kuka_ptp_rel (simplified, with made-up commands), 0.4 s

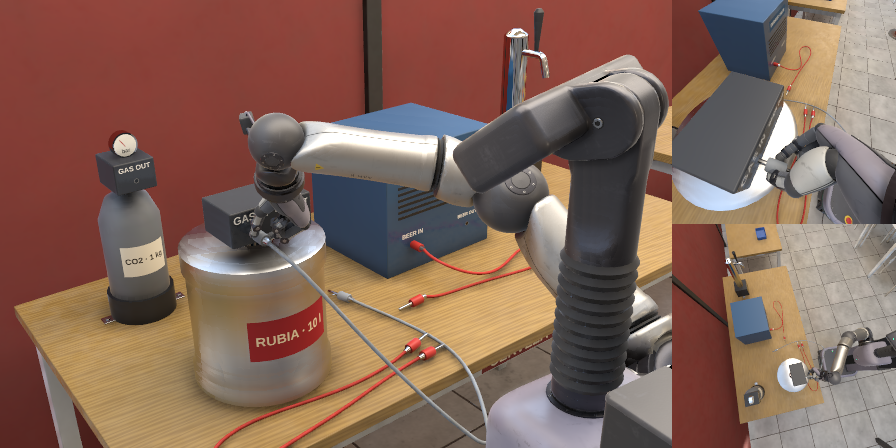R joints 130 -4 75 55 103 95 -17, 566 97 296, 56 40 -72, -1 -87 -49, 6, tips 11 27 104, 13 53 106, 6 38 53, -8 36 47. Torso joints 592. Base. Camera -357 485 749, 80 -44 -41, -50 -87 -4

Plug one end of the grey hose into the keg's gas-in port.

PTP_REL {A1 1.74, A2 5.37, A3 0.88, A4 11.35, A5 -0.94, A6 -3.40, A7 2.77}
GRIP(11.9)
SET_thumb({thumb_x 0.7, thumb_y -4.9, thumb_z 0.3})
SET_index({index_x -0.2, index_y 3.7, index_z 0.4})
